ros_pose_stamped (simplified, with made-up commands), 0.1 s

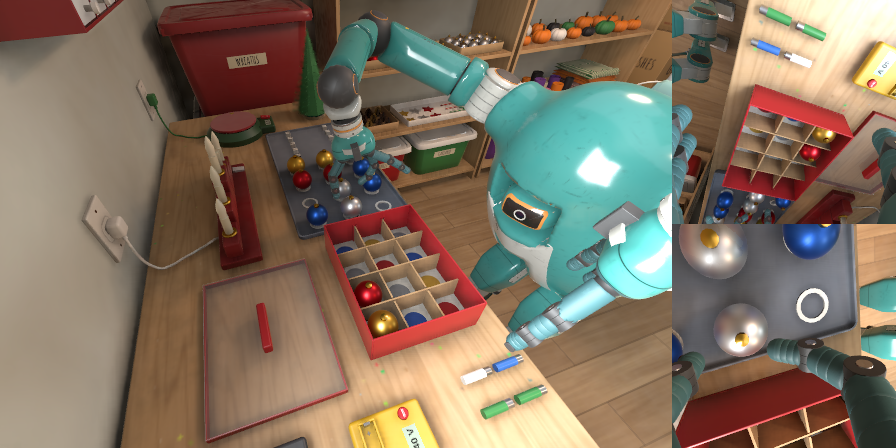R 430 -181 100, -24 0 -97, -96 14 24, 100, tips 0 -68 145, 12 -3 139, -12 101 130. L 370 251 221, 9 -25 -97, 95 33 1, 126, tips 0 75 145, 12 -74 147, -12 -74 147. Base. Camera 655 364 534, -20 -70 -69, -95 30 -4
right_pose: {position: {x: 0.4301, y: -0.1806, z: 0.1001}, orientation: {x: 0.651, y: -0.750, z: -0.079, w: 0.090}}
right_gripper: {position: 0.0999}
right_thumb: {thumb_x: 0.0000, thumb_y: -0.0680, thumb_z: 0.1452}
right_index: {index_x: 0.0115, index_y: -0.0030, index_z: 0.1386}
right_middle: {middle_x: -0.0115, middle_y: 0.1011, middle_z: 0.1299}
left_pose: {position: {x: 0.3699, y: 0.2513, z: 0.2209}, orientation: {x: 0.576, y: 0.807, z: -0.074, w: 0.109}}
left_gripper: {position: 0.1261}
left_thumb: {thumb_x: 0.0000, thumb_y: 0.0751, thumb_z: 0.1454}
left_index: {index_x: 0.0115, index_y: -0.0741, index_z: 0.1465}
left_middle: {middle_x: -0.0115, middle_y: -0.0741, middle_z: 0.1465}
base: {forward: 0.0000, left: 0.0000, turn_left: 0.000}

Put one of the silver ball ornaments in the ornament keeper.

right_pose: {position: {x: 0.4298, y: -0.1829, z: 0.0921}, orientation: {x: 0.651, y: -0.749, z: -0.079, w: 0.092}}
right_gripper: {position: 0.1001}
right_thumb: {thumb_x: 0.0000, thumb_y: -0.0682, thumb_z: 0.1451}
right_index: {index_x: 0.0115, index_y: -0.0027, index_z: 0.1387}
right_middle: {middle_x: -0.0115, middle_y: 0.1010, middle_z: 0.1300}
left_pose: {position: {x: 0.3698, y: 0.2513, z: 0.2209}, orientation: {x: 0.576, y: 0.807, z: -0.074, w: 0.109}}
